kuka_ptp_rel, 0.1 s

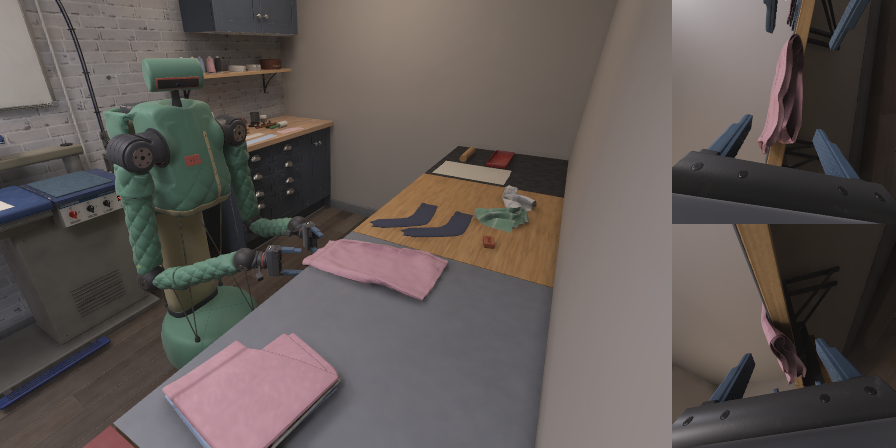R joints -5 6 -14 121 -151 27 -112, 700 -66 -14, 89 45 0, 1 0 -100, 85. L joints -4 10 -15 121 -153 25 -106, 700 80 -15, 89 -45 1, 0 0 -100, 85. Torso joints 621. Base. Camera 1404 -951 709, -47 76 -45, 85 52 0

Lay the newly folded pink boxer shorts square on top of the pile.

R: PTP_REL {A1 0.81, A2 -0.01, A3 0.03, A4 -0.69, A5 0.12, A6 0.09, A7 0.10}
R: GRIP(85.2)
L: PTP_REL {A1 0.55, A2 -0.84, A3 0.47, A4 -0.64, A5 1.14, A6 0.48, A7 -1.59}
SET_torso({t1 -0.8})
